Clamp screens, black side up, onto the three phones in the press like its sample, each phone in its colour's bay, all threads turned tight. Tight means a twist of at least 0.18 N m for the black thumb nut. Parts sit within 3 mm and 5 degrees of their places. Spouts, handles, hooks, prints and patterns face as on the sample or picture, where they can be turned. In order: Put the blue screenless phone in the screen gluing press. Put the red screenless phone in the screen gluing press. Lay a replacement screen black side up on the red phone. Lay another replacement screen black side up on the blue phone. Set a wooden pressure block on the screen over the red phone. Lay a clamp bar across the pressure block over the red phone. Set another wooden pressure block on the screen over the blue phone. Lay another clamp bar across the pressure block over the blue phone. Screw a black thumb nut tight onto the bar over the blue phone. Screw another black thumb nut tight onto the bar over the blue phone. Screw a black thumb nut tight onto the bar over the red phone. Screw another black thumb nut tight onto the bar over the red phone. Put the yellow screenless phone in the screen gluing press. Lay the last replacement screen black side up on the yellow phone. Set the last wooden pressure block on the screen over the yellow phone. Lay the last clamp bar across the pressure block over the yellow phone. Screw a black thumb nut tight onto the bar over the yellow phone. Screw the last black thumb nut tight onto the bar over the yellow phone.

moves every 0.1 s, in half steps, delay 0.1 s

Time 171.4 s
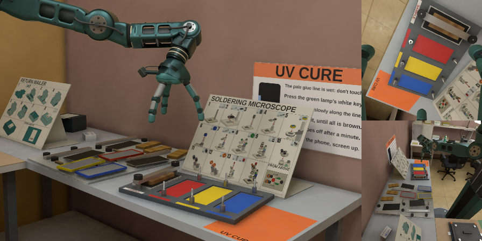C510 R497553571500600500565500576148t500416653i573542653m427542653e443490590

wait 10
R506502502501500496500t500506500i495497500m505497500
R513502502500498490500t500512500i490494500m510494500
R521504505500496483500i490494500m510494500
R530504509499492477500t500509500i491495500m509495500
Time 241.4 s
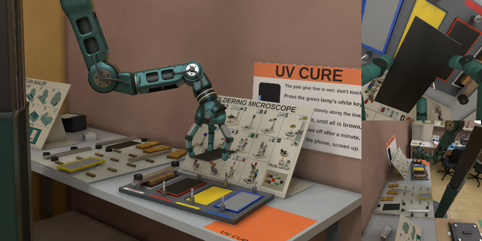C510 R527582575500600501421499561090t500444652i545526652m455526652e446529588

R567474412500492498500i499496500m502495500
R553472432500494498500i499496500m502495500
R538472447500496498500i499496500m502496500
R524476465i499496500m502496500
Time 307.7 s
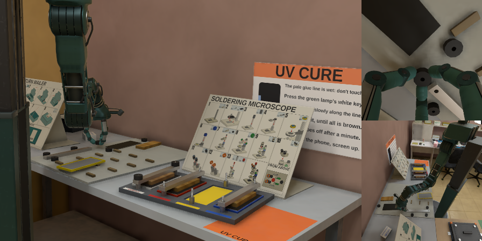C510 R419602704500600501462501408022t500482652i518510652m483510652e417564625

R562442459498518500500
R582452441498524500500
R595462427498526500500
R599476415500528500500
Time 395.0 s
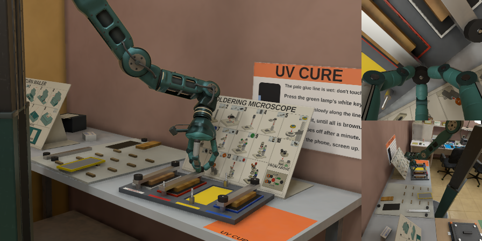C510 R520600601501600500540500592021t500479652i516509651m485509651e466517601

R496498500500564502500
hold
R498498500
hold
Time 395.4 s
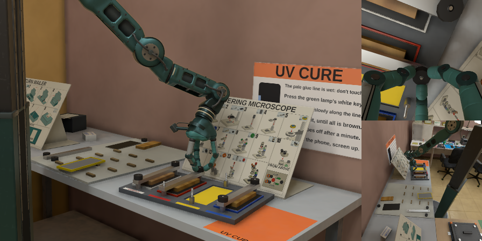C510 R520600601500600499571501570021t500481652i516509651m484509651e476509601

Rt500516492i482490490m519489489
Rt500505498i494497497m506496497
Rt500499500i501500500m499500500
Rt500499500i501501500
Rt500498500i501501500m499500500
Rt500498500i502501500m499500500
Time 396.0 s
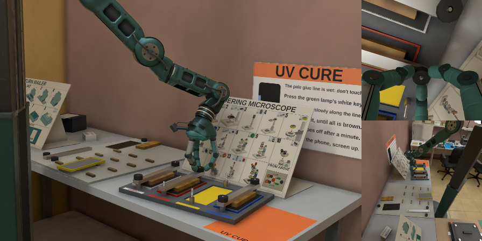C510 R520600601500600500571501570026t500478652i518510652m482511652e477509601

Rt500497499m499501499
Rt500498500
Rt500499500
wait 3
R500490500t500499500i502501500m498501500
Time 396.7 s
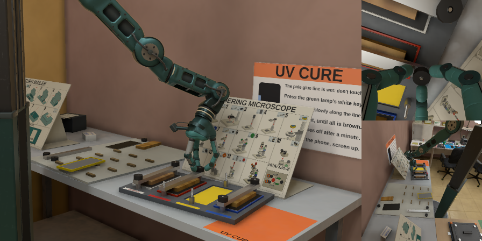C510 R519600601500600500571500570030t500476652i519511652m480511651e476509601

R500478502500498498500t500498500i503502500m497502501
R496466504500486500500
R491462509500472500500t500497501i503502501m497502501
R478466523500456500500
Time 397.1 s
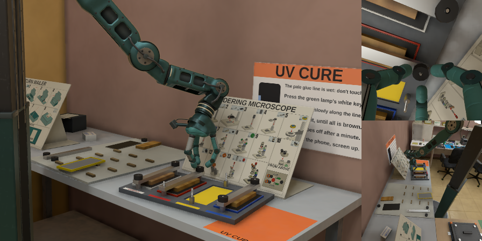C510 R519596602500600500569500573034t500474652i522513652m478513652e472513600

R468476536500442500500t500499500
R457484547500430500500
R452490556500422500500
R448496560500418500500
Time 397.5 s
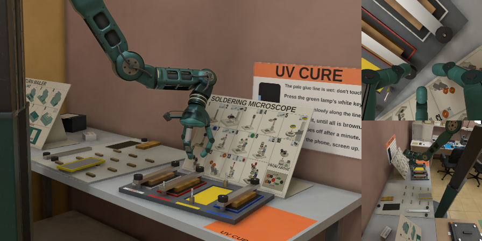C510 R514590608500600500536500593038t500473652i523514652m476514652e459522602

R444498560500418500500
R440500561500420500500
R437502563500420500500
R434502562500418500500
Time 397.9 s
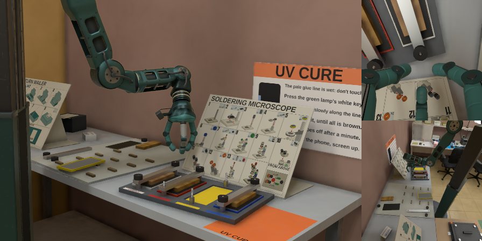C510 R501590622501600500471500596038t500473652i523514653m476514652e439529602

R430502560502418500500
R426502558502420500500
R424502557500420502500
R422504555500418502500
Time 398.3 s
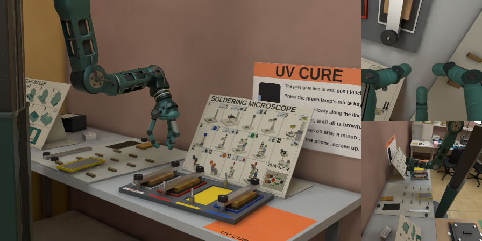C510 R488590634501600500428501569038t500473652i523514653m476514652e429531598

R419504551502420502500
R415506548502420500500
R412506544502420500500
R412508538502420502500
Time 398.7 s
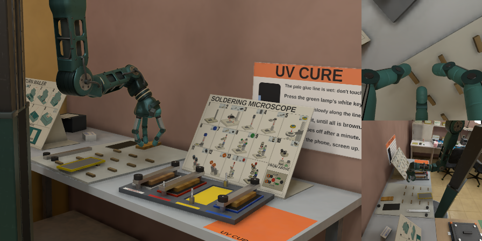C510 R471591644501600500402501518038t500473652i523514653m476514652e421533590

R413508536502418502500
R413510534500418502500
R415512530500420502500
R422516525500428504500
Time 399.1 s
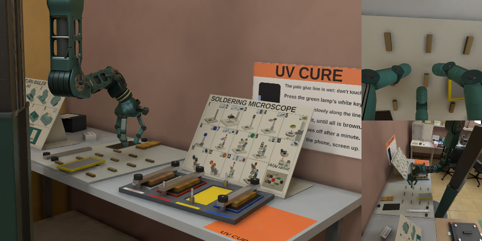C510 R453592652501600500408501460038t500473652i523514653m476514652e418532582

R434516521502434504500
R447518516502444502500
R459518511500456502500
R473516507500470502500
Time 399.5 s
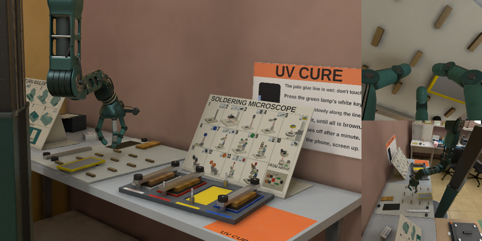C510 R439595657500600500438500422038t500473652i523514653m476514652e418532577

R483512506500480502500
hold
hold
hold
